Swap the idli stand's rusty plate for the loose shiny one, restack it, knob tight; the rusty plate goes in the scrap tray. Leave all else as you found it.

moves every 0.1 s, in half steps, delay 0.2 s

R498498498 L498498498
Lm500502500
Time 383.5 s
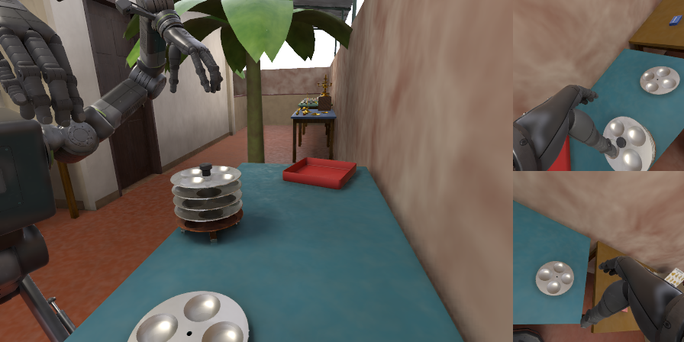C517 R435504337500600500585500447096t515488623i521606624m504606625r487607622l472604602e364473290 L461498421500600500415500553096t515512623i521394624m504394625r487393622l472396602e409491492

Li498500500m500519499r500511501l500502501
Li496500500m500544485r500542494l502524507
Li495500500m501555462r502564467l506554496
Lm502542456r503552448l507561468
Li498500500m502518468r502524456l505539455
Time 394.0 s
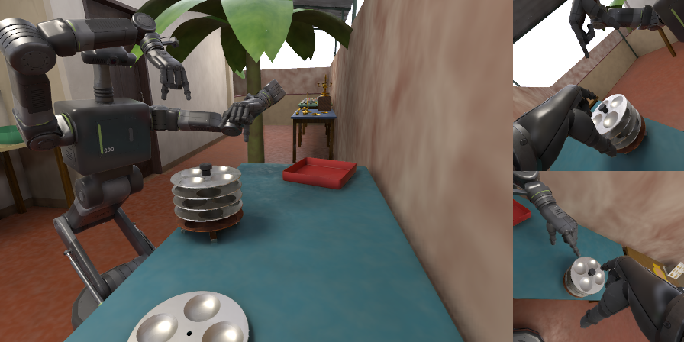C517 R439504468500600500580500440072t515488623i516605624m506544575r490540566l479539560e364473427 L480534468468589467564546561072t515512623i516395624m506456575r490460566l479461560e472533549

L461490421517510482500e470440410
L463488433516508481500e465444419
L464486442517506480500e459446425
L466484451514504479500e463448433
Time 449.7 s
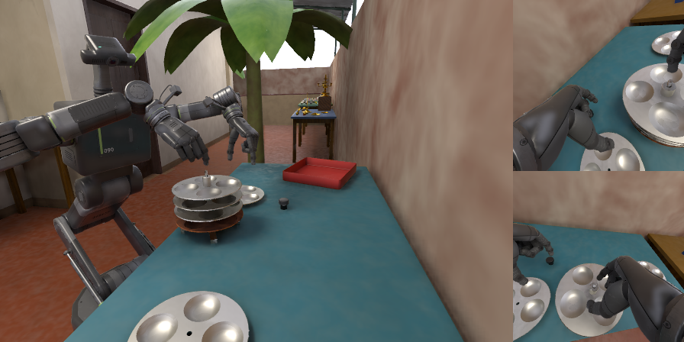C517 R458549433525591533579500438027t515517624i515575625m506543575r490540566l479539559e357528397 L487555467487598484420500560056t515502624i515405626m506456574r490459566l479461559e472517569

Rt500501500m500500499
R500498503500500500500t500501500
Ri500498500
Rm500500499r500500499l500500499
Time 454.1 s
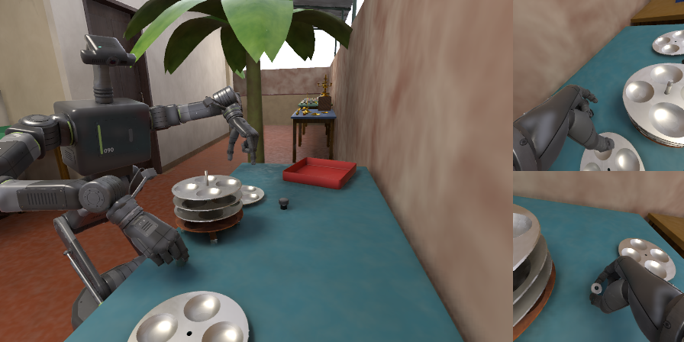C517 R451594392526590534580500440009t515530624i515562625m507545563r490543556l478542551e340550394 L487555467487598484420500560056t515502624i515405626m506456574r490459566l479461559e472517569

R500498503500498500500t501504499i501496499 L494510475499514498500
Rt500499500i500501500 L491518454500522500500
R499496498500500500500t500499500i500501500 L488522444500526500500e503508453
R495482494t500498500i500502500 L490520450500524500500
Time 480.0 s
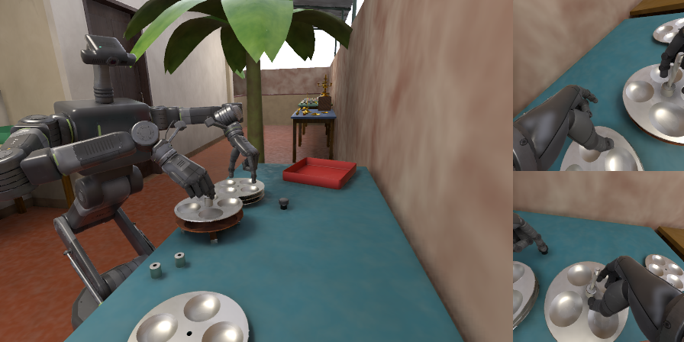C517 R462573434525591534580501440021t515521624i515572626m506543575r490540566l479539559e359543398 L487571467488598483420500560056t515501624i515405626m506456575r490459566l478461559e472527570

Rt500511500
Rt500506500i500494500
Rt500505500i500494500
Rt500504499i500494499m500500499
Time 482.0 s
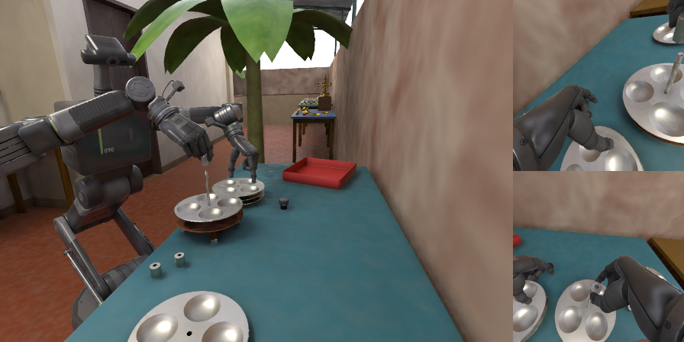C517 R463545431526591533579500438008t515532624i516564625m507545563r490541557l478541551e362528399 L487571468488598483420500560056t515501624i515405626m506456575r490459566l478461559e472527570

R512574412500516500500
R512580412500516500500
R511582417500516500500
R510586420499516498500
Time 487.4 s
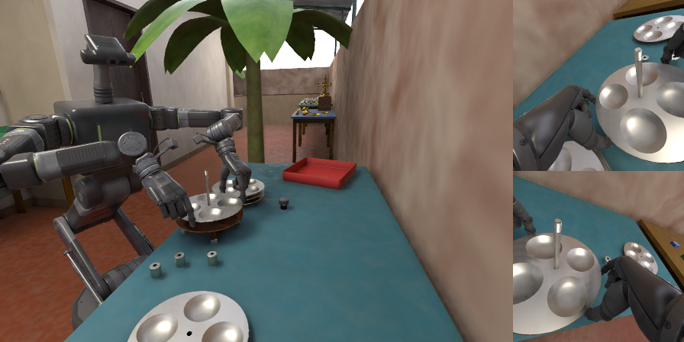C517 R448582418513598516574501433050t512503624i514592625m506544574r490540566l479539559e350541395 L479582453487598485425500567050t513497624i514408625m506456574r490460566l478461559e473532556

R501410504 L493412498i501502501m500500499
R501400504i501498501r500500499 L494400499e497450492
R502398506 L494398499e496448491
R503396508 L496396501e495450494
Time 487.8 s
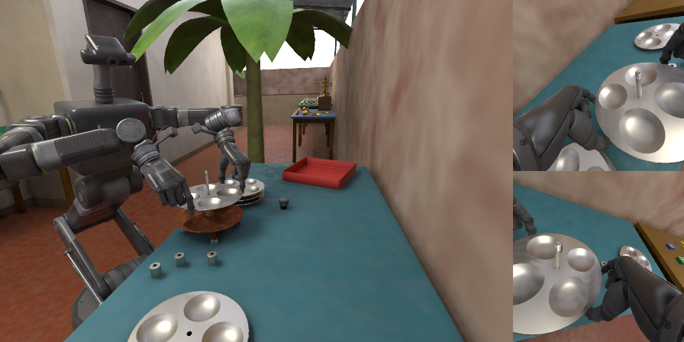C517 R448569418513598516574501433050t512504624i514593625m506544573r490540565l479539558e351534394 L479569453487598484425500566050t512496624i514407625m506456573r490460565l479461558e473525556

R502402513 L496402505e495458494
R507416532 L504416522500502500500e496464511
R515432556499500498500 L512432546500504500500
R522458583499504498500 L521460572500506500500
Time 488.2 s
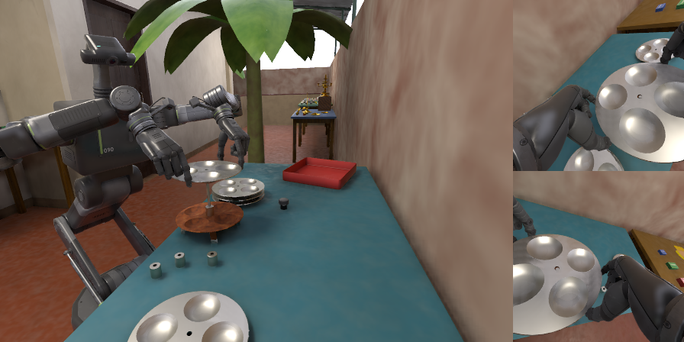C517 R448550419513598516574501433050t512504624i514593626m506544573r490540565l479539558e355525396 L479550454487598484425500566050t512496624i514408626m506456572r490460565l479461558e472516557

R526482602500506500500 L527482587498506501500
R528506609500504500500 L529506593498506501500
R529520606500504500500 L529520593500508500500
R524536599500506500500 L526536585500508500500
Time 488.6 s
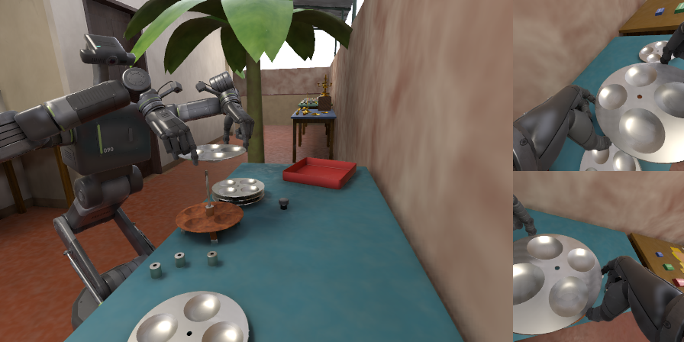C517 R452544435514598515572501431050t512504624i513593626m506544573r490540565l479539558e367520403 L484544468486598485427500569050t512496624i514408626m506456572r490460565l479461558e471517572

R523546595502506499500 L524548579501508502500e483528580
R521558589502504499500 L522558576501508502500e479528576
R519562583502504499500e556536548 L520562570500508500500e477528570
R518568581500506497500 L519568568500506500500
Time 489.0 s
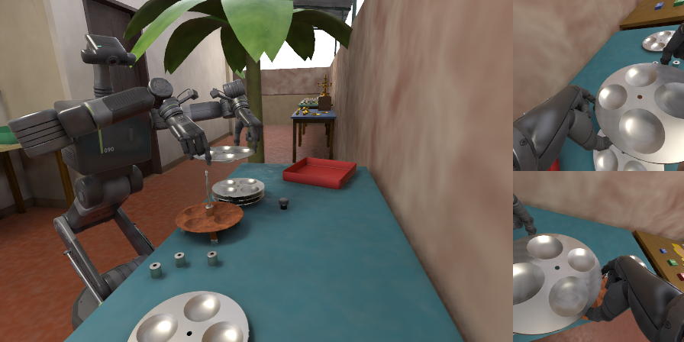C517 R458552454514598514569501428050t512504624i513593626m506544573r490540565l479539558e379522411 L491552486485598486430500572050t512496624i513408626m506456572r490460565l479461558e468523588

R518570581500506497500 L520568567500506500500
R519572578500504500500 L519572566500506500500
R517574570500504500500 L516574558500506500500
R511576552 L508578541
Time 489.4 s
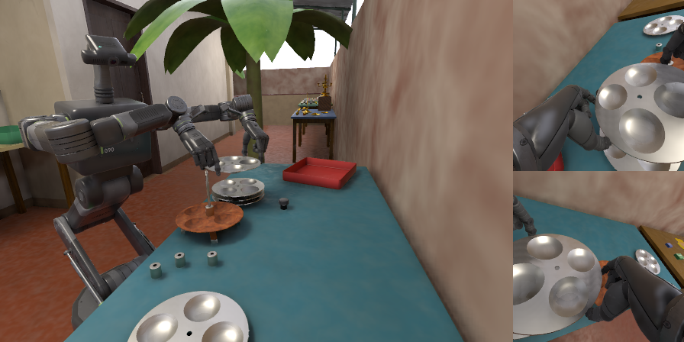C517 R462566470515598514566500425050t512504624i513593626m506544573r490540565l479539558e389530422 L496566500485598486433500575050t512497624i513408626m506456572r490460565l479461558e463529601

R505574531 L503574520498504501500
R501556512 L496556505
R499536506 L494538499
R501514504 L493516498
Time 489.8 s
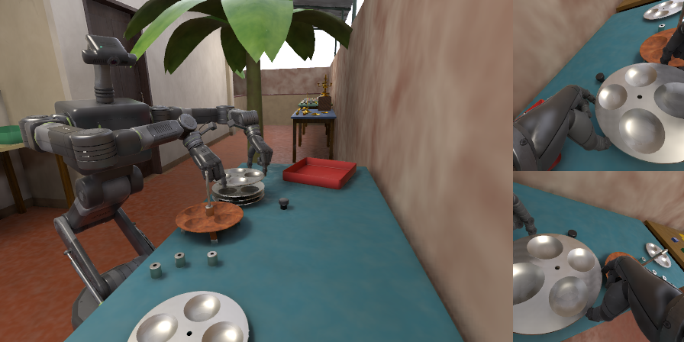C517 R464582478515598513565500424050t512504624i513593626m506544573r490540565l479539558e393537427 L499581508484598486435500576050t512496624i513408626m506456572r490460565l479461558e460533605

R501502504
hold
hold
R493498498i502498500 L500498503t503498501i502503500
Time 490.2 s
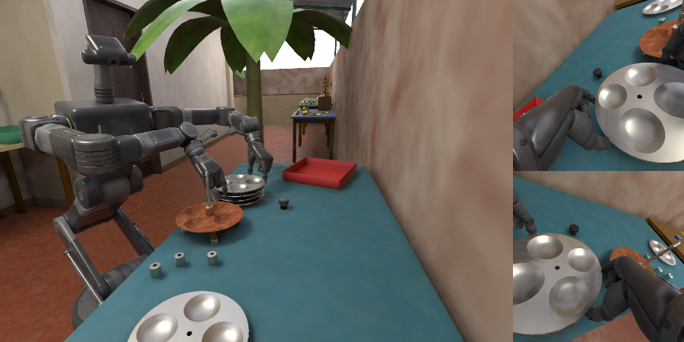C517 R464585478515598513565500424050t512504624i513593626m506544573r490540565l479539558e393538427 L499585508484598486435500576050t512496624i513408626m506456572r490460565l479461558e460534605

R487498492502500499500t503501501i502499500 L506498508t503499501i502502500
R480498487t502497501i501501500m500500501r500500501l500500501 L511498512t502502501i501499500m500500501r500500501l500500501
R479494486 L514494515t501504500m500500502
R484476489t501495500i500503500 L510480510t500506500i500496500
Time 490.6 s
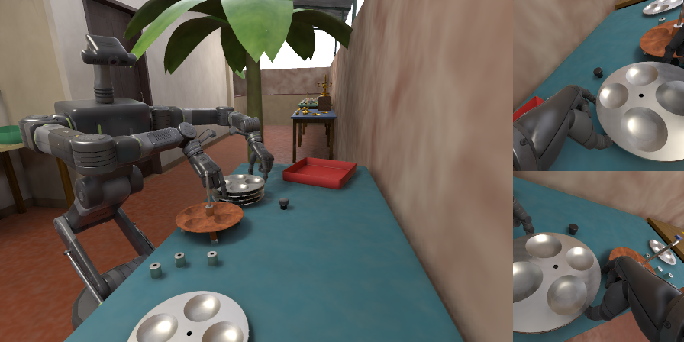C517 R462585477516598514565500424049t514504625i515592626m506544573r490540565l479539558e391538425 L500585509484598486436500577048t515496625i515409626m506456572r490460565l479461559e460534606

R488460491t501498500i500501500r500500501e494488492 L504464505i500497500
R481458482502498499500 L497456492502498499500
R467470469503496498500t500501500i500498500 L492460479502496499500
R454484455505494496500t500501500i500499500 L482472456500494500500
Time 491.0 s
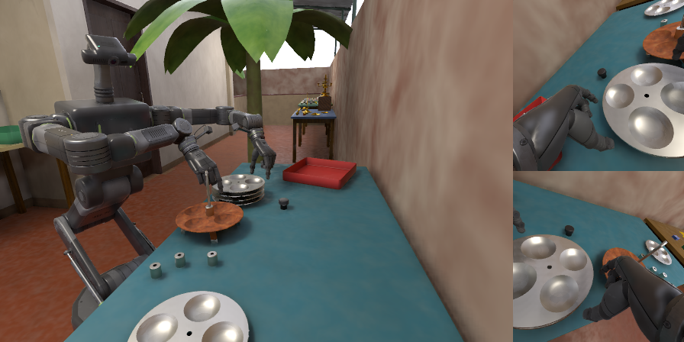C517 R459579475516598514565501424054t515500625i515594626m506544574r490540566l479539559e389536422 L502580511484598486435500576056t515502625i515405626m506456574r490460566l479461559e459532606

R447494445504492495500r500500499 L476478438500492500500e523492463
R443498440505492494500t500503500i500497500r499500500 L472486429500490500500e527492452
R446498441506492495500t500503500r499500500 L471488427500488500500e528494444
R454498442506492495500t500503500i500497500r500500501 L471492427500488500500e527498440
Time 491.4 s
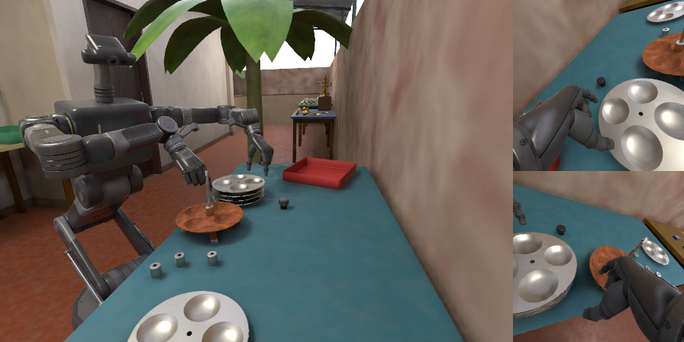C517 R450578464518597518569500427052t515501625i515592626m506544574r490540566l479539559e377537409 L498575499485598486431500573057t515502625i515405626m506456574r490460566l479461559e464531599

R465496443506492495500t500505500i500495500 L471496427500490500500
R478496444506492495500t500508500i500496500 L472502429499490498500
R490496443506492495500t500505500i500495500 L472506429499488498500
R503496443505492494500 L471508427500488500500
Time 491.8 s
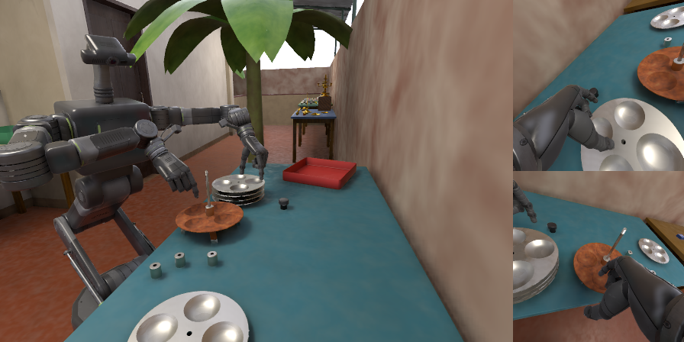C517 R443577453520595523573501431043t515507625i515587626m506544574r490540566l479539559e362538399 L493575484486598484426500567057t515502625i515405626m506456574r490460566l479461559e469531587

R511494444505492494500t500505500i500494500 L472512429500490500500
R521494444505494494500t500508500i500496500 L476512441500492500500
R534494445506494495500t500510500i500494500 L482508456500492500500e507500452
R545492447506492495500t500503500i500495500 L490502477
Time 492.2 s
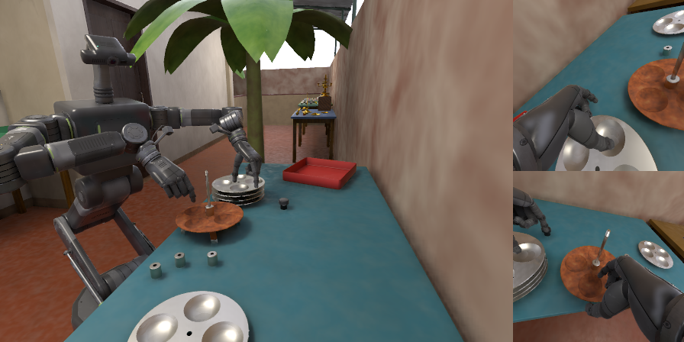C517 R445577441523593528576501435035t515513625i515581626m506544574r490540567l479539559e352539395 L488578470487598483421500561057t515502625i515405626m506456574r490460566l479461559e472532573

R552492449505492494500t500502500i500495500
R548492457504494495500t500503500i500494500
R539494469502496496500m500500501 L498498501
R521494482502498496500t500501499r500500499
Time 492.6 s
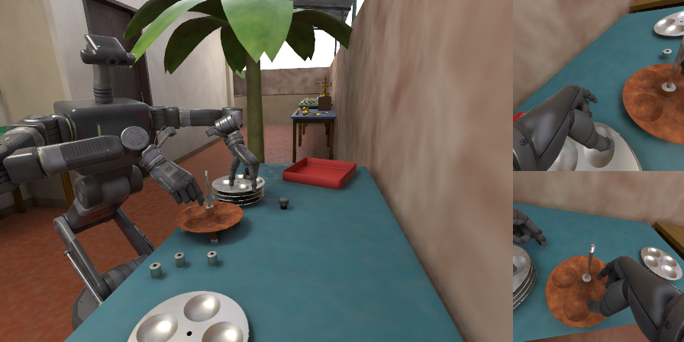C517 R455576431524591533580501440027t515518625i515576626m506544574r490540567l479539559e352539395 L487578467487598483420500560057t515502625i515405626m506456574r490460566l479461559e472532570

Rt500502499i500497499m500500499
Ri500499500m501500500
R498496501t500502500
Rm500500501
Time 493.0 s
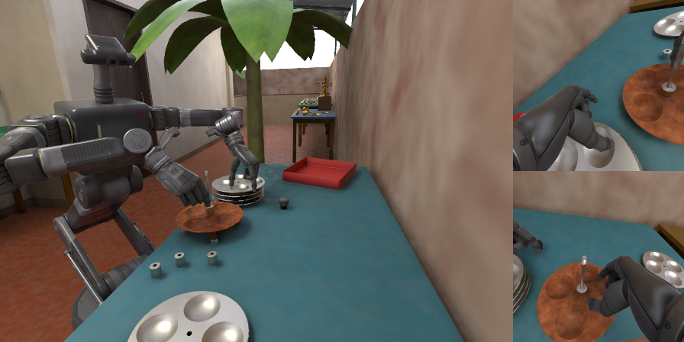C517 R458575429525591534580500440022t515521624i515572625m506543573r490540566l479539559e353539395 L487578467487598483420500560057t515502625i515405626m506456574r490460566l479461559e472532570

R503500508
R510506517 L498498501
R516516525
R518526527
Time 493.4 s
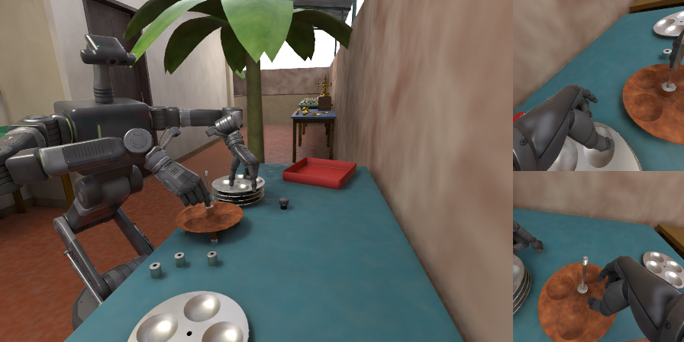C517 R459576430525590534580500440021t515522624i515572626m506543574r490540566l479539559e354539396 L487578467487598483420500560057t515502625i515405626m506456574r490460566l479461559e472532570

R515532524498500501500
R510530517
R506520511t500505500i500494499
Rt500510500
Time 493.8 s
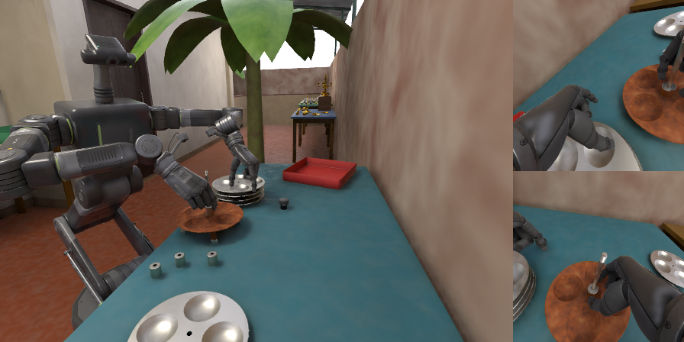C517 R462582435524591534580501440021t515522624i515572626m506543574r490540566l479539559e359542398 L487578467487598483420500560057t515502625i515405626m506456574r490460566l479461559e472532570

Ri500494500
R497498500t500503500i500496500
Rt500503500i500496500
Rt500502499i500497499
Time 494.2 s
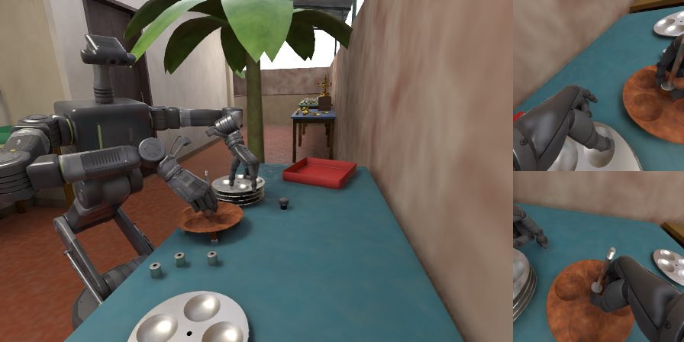C517 R463583435525591534580500440010t516530624i515567626m506543574r490540566l479539559e359543399 L487578467487598483420500560057t515502625i515405626m506456574r490460566l479461559e472532570

Rt501510497i501492497m500500497r500500498l500500498
Rt501516495i502486495r500500497
Ri502485495m500500497r500500497l501500497
R498494501i502486496m500500497r500500497
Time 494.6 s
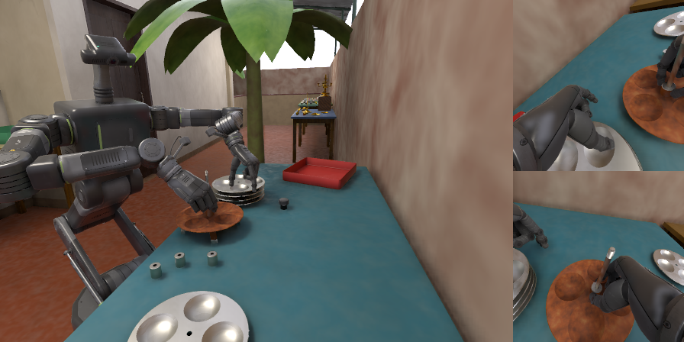C517 R463583435525591534580500440008t515531624i516565625m506544572r490540564l478539558e359543399 L487578467487598483420500560057t515502625i515405626m506456574r490460566l479461559e472532570

R498478501m500500497r500500497l501501498
R498456501t502515495m500500497r500500497l501501498
R497428500m500500497r500500497l500500498
R497408500m500500497l500500498
